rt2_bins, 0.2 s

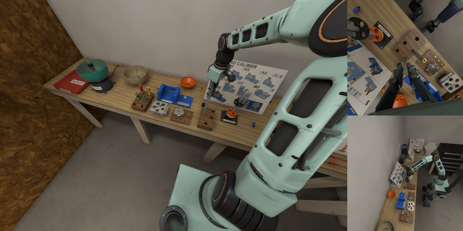R 524 107 188, 0 0 -100, -87 49 1, 14. Base. Camera -12 158 678, 54 18 -82, 32 -95 0

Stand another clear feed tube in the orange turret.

0 128 128 154 128 128 128 255 128 128 128
